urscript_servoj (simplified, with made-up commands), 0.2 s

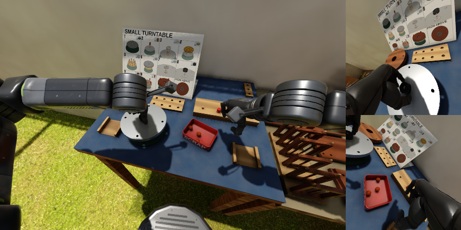R joints 108 57 -91 133 65 -73 64, 441 -153 103, 1 0 -100, 96 30 1, 29, tips 16 17 107, 16 77 107, 6 44 74, -10 40 66, -22 39 60. L joints 105 41 -90 127 61 -105 110, 457 156 94, 1 -1 -100, -88 -48 0, 25, tips 15 -19 124, 15 -74 125, 6 -44 74, -10 -40 66, -22 -40 59. Torso joints 186. Base. Head 6 40. Camera 157 7 465, 65 8 -76, 10 -100 -2
right: servoj([1.8884, 0.9888, -1.5916, 2.3128, 1.1350, -1.2684, 1.1087])
right: rq_move(178)
right: set_thumb([0.016, 0.017, 0.107])
right: set_index([0.016, 0.077, 0.107])
right: set_middle([0.006, 0.044, 0.074])
right: set_ring([-0.010, 0.040, 0.066])
right: set_little([-0.022, 0.039, 0.060])
left: servoj([1.8319, 0.7135, -1.5654, 2.2168, 1.0685, -1.8276, 1.9200])
left: rq_move(189)
left: set_thumb([0.015, -0.019, 0.124])
left: set_index([0.015, -0.074, 0.125])
left: set_middle([0.006, -0.044, 0.074])
left: set_ring([-0.010, -0.040, 0.066])
left: set_little([-0.022, -0.040, 0.059])
set_torso([0.186])
set_base([0.000, 0.000, 0.0000])
set_head([0.0988, 0.7015])

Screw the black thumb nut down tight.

right: rq_move(177)
right: set_thumb([0.016, 0.016, 0.106])
right: set_little([-0.021, 0.039, 0.060])
left: servoj([1.8311, 0.7113, -1.5671, 2.2134, 1.0714, -1.8287, 1.9147])
left: set_index([0.015, -0.075, 0.125])
left: set_middle([0.006, -0.043, 0.074])
left: set_ring([-0.010, -0.040, 0.065])
left: set_little([-0.021, -0.039, 0.059])
set_base([0.000, 0.000, -0.0001])
